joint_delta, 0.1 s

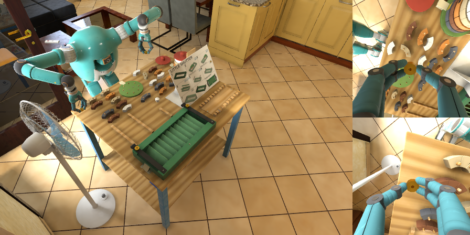R joints 131 101 -100 113 104 -81 -76, 461 -371 61, 1 1 -100, -39 92 0, 16, tips 0 -16 144, 12 17 145, -12 17 146. L joints 150 83 -88 111 -57 101 89, 427 219 233, -1 0 -100, 88 47 -1, 17, tips 0 18 145, 12 -16 146, -12 -18 146. Torso joints 340. Base. Camera 1658 -601 1122, -50 45 -74, 67 74 0

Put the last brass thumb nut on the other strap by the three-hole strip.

R528503537486528438469485t500514495i500490496m500488496 L495505500509496493501485t500490496i500509497m500509496 B500500500
